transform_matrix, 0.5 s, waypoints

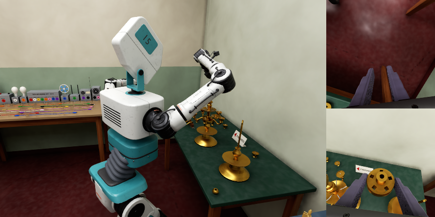R 594 -191 484, 63 -32 -71, -46 -89 0, 66. L 506 588 144, 8 0 -100, 0 100 0, 32. Base. Camera -435 -763 741, 63 70 -34, 74 -67 2
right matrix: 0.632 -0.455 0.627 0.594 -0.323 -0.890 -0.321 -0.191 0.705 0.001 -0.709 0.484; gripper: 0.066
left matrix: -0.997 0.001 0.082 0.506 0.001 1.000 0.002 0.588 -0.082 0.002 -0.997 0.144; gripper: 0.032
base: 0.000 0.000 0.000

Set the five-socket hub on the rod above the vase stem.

right matrix: 0.630 -0.456 0.629 0.593 -0.321 -0.890 -0.323 -0.191 0.707 0.001 -0.707 0.486; gripper: 0.056
left matrix: -0.996 0.001 0.085 0.505 0.001 1.000 0.003 0.588 -0.085 0.003 -0.996 0.144
base: 0.033 -0.005 -0.296
